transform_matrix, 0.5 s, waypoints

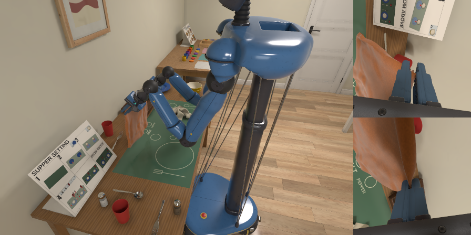R 560 -117 1082, 70 1 -71, 71 1 70, 3. L 560 177 1122, 71 0 -71, 71 0 71, 10. Base. Camera 53 1017 1719, 21 -80 -56, -97 -25 -1
right matrix: -0.010 0.709 0.705 0.560 1.000 0.008 0.007 -0.117 -0.001 0.705 -0.709 1.082; gripper: 0.003
left matrix: 0.002 0.708 0.706 0.560 1.000 0.000 -0.003 0.177 -0.002 0.706 -0.708 1.122; gripper: 0.010
base: 0.000 0.000 0.000

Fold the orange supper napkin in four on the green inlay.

right matrix: -0.009 0.708 0.706 0.562 1.000 0.007 0.006 -0.117 -0.001 0.706 -0.708 1.082; gripper: 0.000
left matrix: 0.002 0.708 0.706 0.561 1.000 0.000 -0.002 0.177 -0.001 0.706 -0.708 1.124; gripper: 0.006
